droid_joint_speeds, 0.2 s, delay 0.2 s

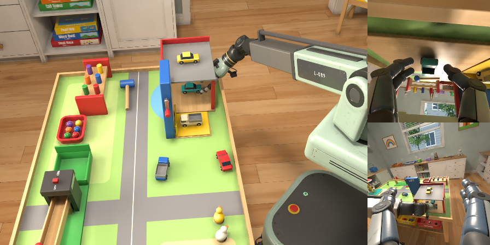R joints 32 87 97 83 -92 5, 609 -238 1045, 50 86 -12, 85 -52 -13, 126, tips 0 -75 146, 12 74 147, -12 74 147. L joints -25 67 237 -47 -59 4, 717 30 659, 49 47 -74, -71 70 -3, 59, tips 0 39 145, 12 -38 146, -12 -38 147. Torso joints 592. Camera -73 957 1681, 49 -50 -71, -74 -67 -4

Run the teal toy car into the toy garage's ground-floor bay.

[0.00, 0.00, 0.000, 0.00, 0.00, 0.00, 0.00, 0.000, 0.000, 0.000, 0.000, 0.000, 0.000, 0.000, 0.000, 0.000, -0.19, 0.20, -0.081, 0.34, -0.28, -0.12, 0.52, 0.000, 0.000, 0.000, 0.000, 0.000, 0.000, 0.000, 0.000, 0.000, 0.000]
